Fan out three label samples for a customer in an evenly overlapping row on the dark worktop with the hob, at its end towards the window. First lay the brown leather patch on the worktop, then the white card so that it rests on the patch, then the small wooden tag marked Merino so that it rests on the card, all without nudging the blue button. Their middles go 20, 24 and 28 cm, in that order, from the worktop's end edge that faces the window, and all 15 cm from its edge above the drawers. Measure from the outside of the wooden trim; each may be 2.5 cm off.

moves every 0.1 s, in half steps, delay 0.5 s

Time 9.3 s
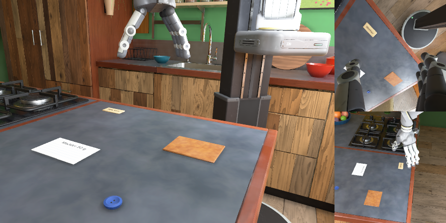C516 R491507435500600500596500529152t500408676i530590678m500590678r470590678e573383442

hold
Ri500503499r500503499
Ri500513494r500513494
Ri500520490r500520490
Ri500528483r500528483
Ri500522485r500522485
Ri500511491r500511491
Ri500506495r500506495
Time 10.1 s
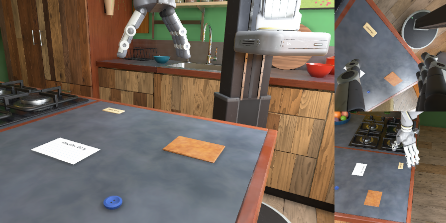C516 R491507435500600500596500529152t500408676i530592678m500590678r470592678e573383442

hold
Rt500501500m500499500
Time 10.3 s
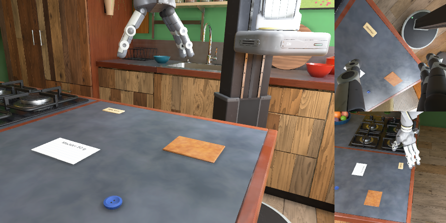C516 R491507435500600500596500528152t500408676i530606671m500590678r470606671e573383442

R507508487500494500500t500509500m500491500
R516522467500484500500t500512500m500488500
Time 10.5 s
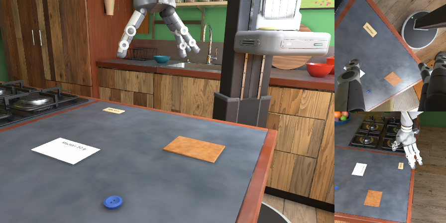C516 R491507435500600500596500528152t500407676i530621661m500590678r470621661e573383442

R528536445500476500500t500511499m500489499
R536546428500472500500t500509499m500490499
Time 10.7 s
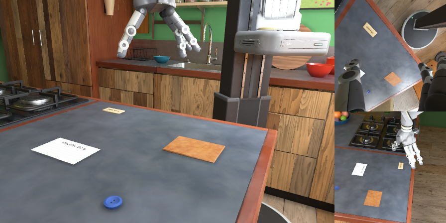C516 R491507435500600500596500528152t500407676i530623659m500590678r470623659e573383442

R540552421500470502500t500508500m500489500
R540554419500470502500t500507500m500488500
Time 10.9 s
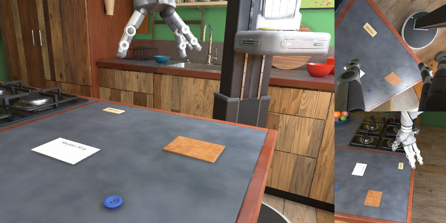C516 R491507435500600500596500529152t500408676i530625657m500589678r470625657e573383442

R540554419500470500500t500507500m500488500
R540556419498470500500t500507500m500488500e498526467
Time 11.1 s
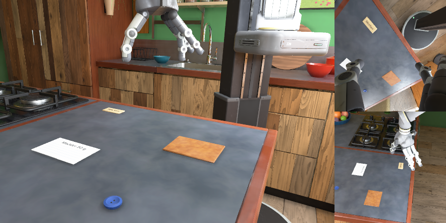C516 R494510430500600500593500536139t500417677i530625657m500580679r470625657e573383441

R538556419498470501500t500507500m500488500e497526468
R537556423498470501500t500508499m500488500
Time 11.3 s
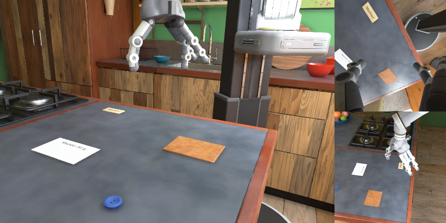C516 R498516422500600500588500547128t500422676i530625657m500573678r470625657e574385437

R539558423498470500500t500509500m500489500
R539560423498470500500t500509500m500495500
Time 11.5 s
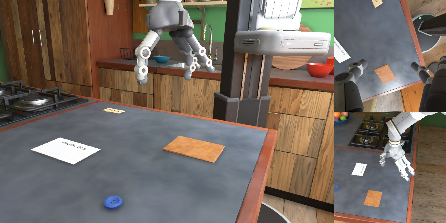C516 R502522413500600500582500557117t500426676i530625657m500566678r470625657e575388433

R532556434498470501500t500510500m500496500
R524548452498472501500t500510500
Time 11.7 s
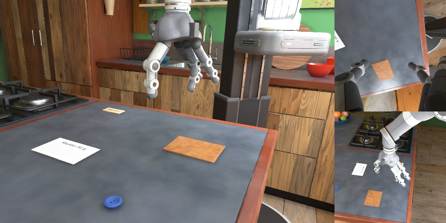C516 R507528403500600500575500566106t500430676i530625657m500559678r470625657e575391429

R512536474498482500500t500510500
R504526491498494500500t500498500m500498500
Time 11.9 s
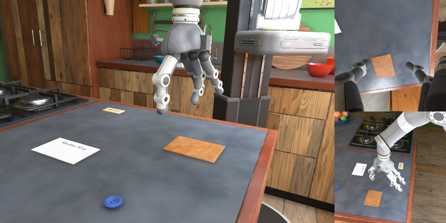C516 R511535395500600500567500575094t500434676i530625657m500552678r470625657e575395424

R500516500t500505499i500498502m500488498r500498502
Rt500504500i500500499m500500499r500500499
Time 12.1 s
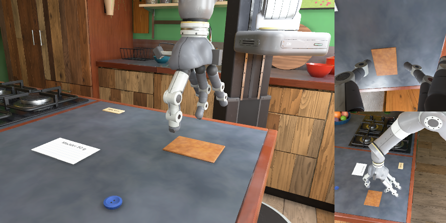C516 R515542386500600500557500582086t500439676i530625657m500548678r470625657e575399419

R500500500500500500500m500503500
R500498500t500503500i500500499m500501500r500500499
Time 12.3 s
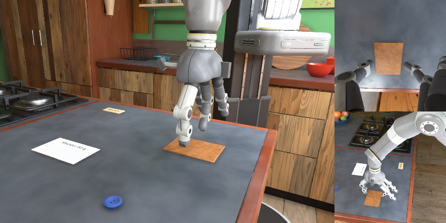C516 R517547381500600499549501587079t500445676i530625657m500547678r470625657e575403416

Ri500505496m500503501r500505496
R500500500i500505496r500505496
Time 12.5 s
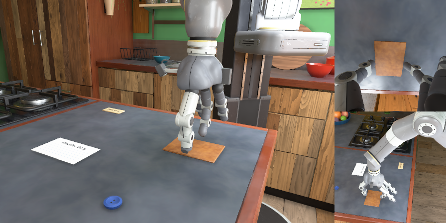C516 R517549381500600499548501588076t500446676i530625657m500546678r470625657e573405415

R500504502
R500506502m500501500
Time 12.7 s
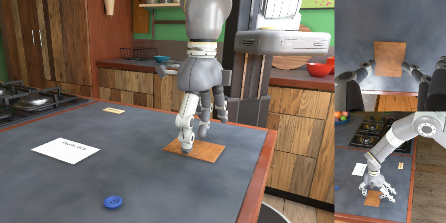C516 R517550381500600499548501588069t500449676i530623659m500542677r470623659e573406415

R500506500
R500508500
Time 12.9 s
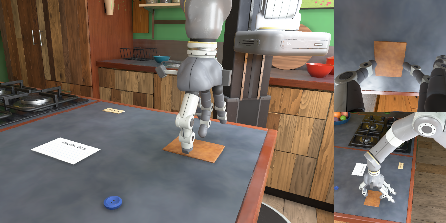C516 R517550381500600499548501588070t500451676i530620661m500544677r470620661e573406415

R500510500
R500516500
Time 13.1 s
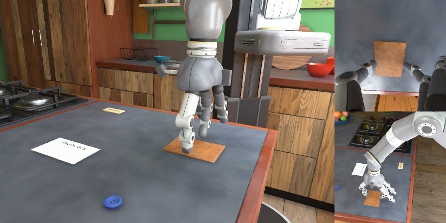C516 R517550381500600499548501588072t500451676i530623658m500546678r470623658e573406415

R500524500
R500526500
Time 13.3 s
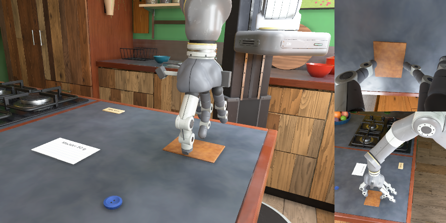C516 R517551381500600499548501588072t500451676i530625657m500546678r470625657e573406414

R500526500t500501499m500499500
Rt500505493
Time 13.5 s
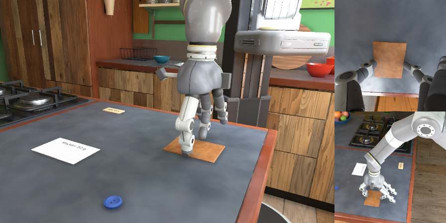C516 R517552381500600499548501588072t500451676i530625657m500546678r470625657e573407414

Rt500505493
Rt500505493
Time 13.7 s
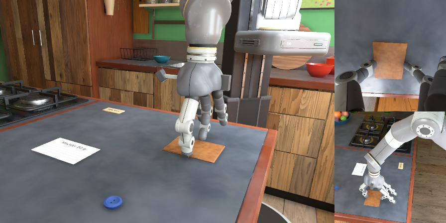C516 R517552381500600499548501588072t500451676i530625657m500547677r470625657e572407414

Rt500505492
Rt500503499m500494500
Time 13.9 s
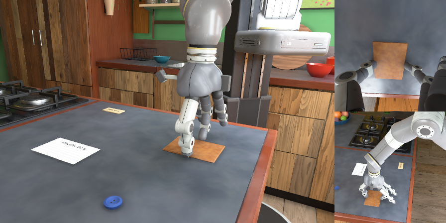C516 R517553381500600499548501588072t500452675i530625657m500547676r470625657e572408413

Rt500504502i500497502m500490499r500497502
Rt500506503i500493506m500487499r500493506
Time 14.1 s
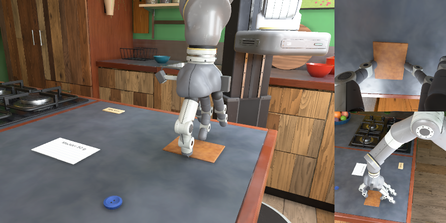C516 R517553381500600499548501588071t500453672i530625657m500548675r470625657e572408413

Ri500493506m500487500r500493506
Rt500507500i500492506m500486499r500492506
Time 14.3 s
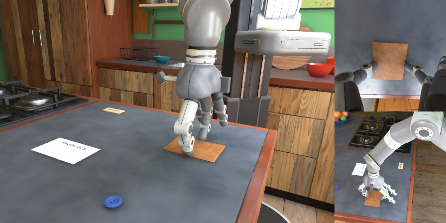C516 R517553381501600501548499588068t500456668i530625657m500547674r470625657e572409412

Rt500507499i500492506r500492506
Ri500492506r500492506
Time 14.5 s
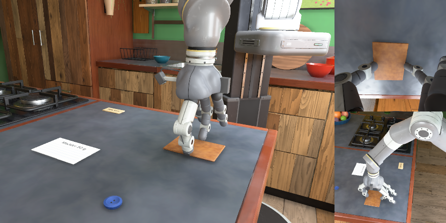C516 R517554381501600501548499588068t500455667i530625657m500547673r470625657e572409412

Ri500492505r500492505
Ri500492505r500492505
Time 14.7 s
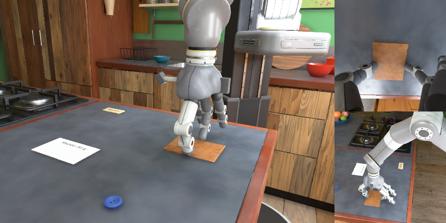C516 R517554381500600500548500588068t500456669i530620661m500547673r470620661e572409412

R500510500i500492505r500492505
R500498500i500492505r500492505e496490509
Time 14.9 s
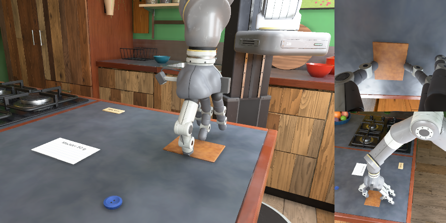C516 R517554381500600500548500588067t500456669i530615664m500546673r470615664e572409413

R499488504
R500482508
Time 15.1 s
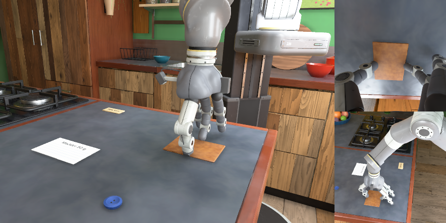C516 R517554381500600500548500588067t500456669i530611668m500546673r470611668e572409413

R500476518
R500476533
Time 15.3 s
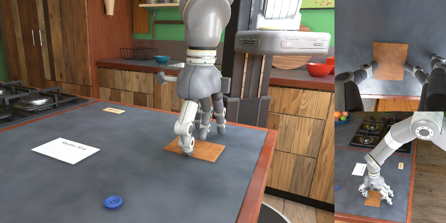C516 R517554381500600500548500588067t500456669i530606671m500546673r470606671e572409413

R500480553
R499488572
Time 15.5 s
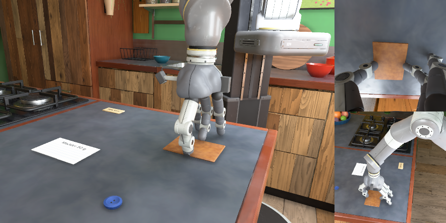C516 R517553381500600500548500588065t500456669i530601674m500544674r470601674e572408413

R498500576
R499512565
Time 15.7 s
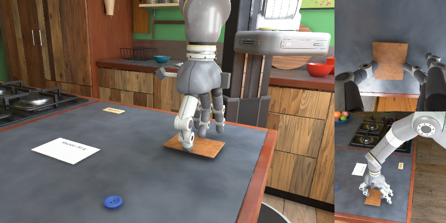C516 R517551382500600499548501588065t500456670i530599675m500544674r470599675e572406415

R499520545
R500522527
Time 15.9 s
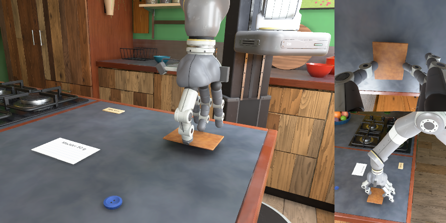C516 R517548387499600499548501588065t500456670i530599675m500544674r470599675e572403417

R501520515
R501516506
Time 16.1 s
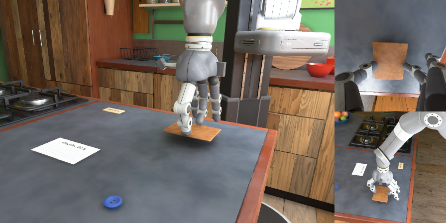C516 R517547396499600499548502588065t500456670i530599675m500544674r470599675e571399421

R500510502
hold
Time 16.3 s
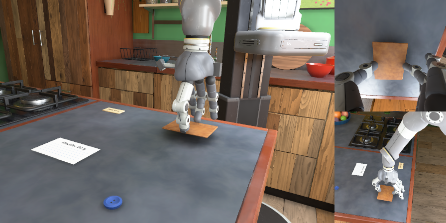C516 R517549402499600499548502588065t500456670i530599675m500544674r470599675e569398424

hold
R500498500t500505499m500492499
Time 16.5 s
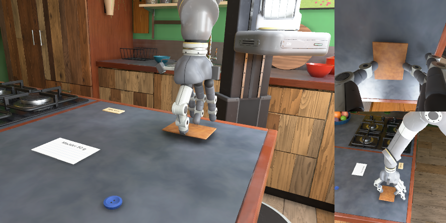C516 R517551404500600499548501588065t500456670i530599675m500544674r470599675e567398424

R500494500t500501500m500498500
R500490500t500499502m500501502
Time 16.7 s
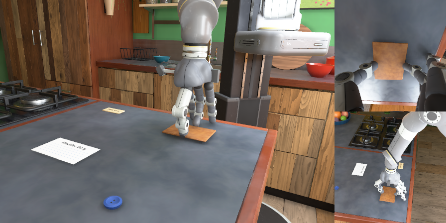C516 R517553405500600499548501588065t500456670i530599675m500544674r470599675e566399424

R502490500t500497504m500503504
Rt500496506i500502499r500502499
R500500500i500513492r500513492
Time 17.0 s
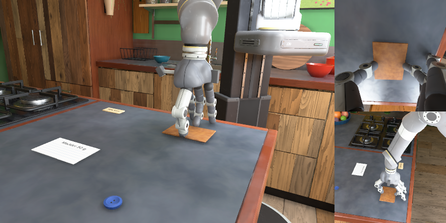C516 R517553405500600499548501588065t500456670i530599675m500544674r470599675e566399424

Ri500514491r500514491
Ri500514491r500514491
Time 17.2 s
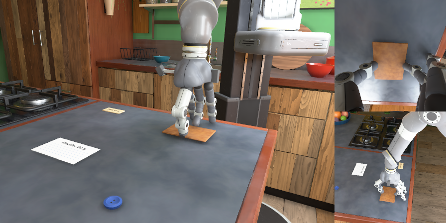C516 R517552405500600499548501588065t500456670i530599675m500544674r470599675e566399424

R498498500t500502498i500516487m500498499r500516487
R493484496t500504499i500511491m500494499r500511491e500492510
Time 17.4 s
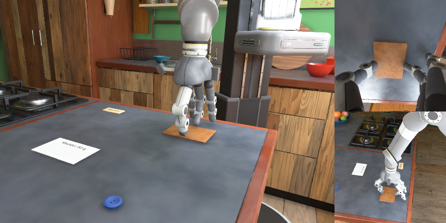C516 R517551405500600499548501588067t500454671i530599675m500545676r470599675e567398424

R480470491t500502497i500507494m500498497r500507494
R451464482t500504500i500504496m500494499r500504496
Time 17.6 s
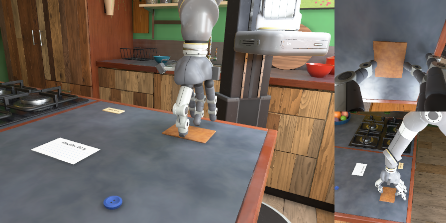C516 R517551405500600499548501588072t500452675i530602673m500547678r470602673e567398424

R421466469t500499499i500505496m500502500r500505496
R407476461t500499499m500501499
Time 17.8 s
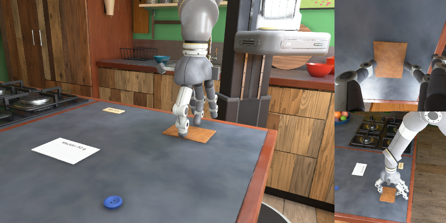C516 R517551405500600499548501588072t500451676i530613667m500547678r470613667e567398424

R405484461
R405492461
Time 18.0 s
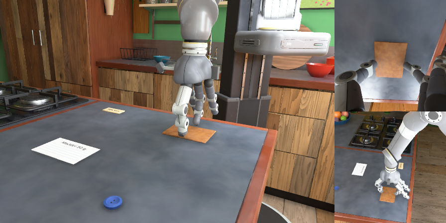C516 R516550404500600499548501588068t500453675i530619662m500545677r470619662e567398425

R404496463t500500499
R403500460498500501500e444554493
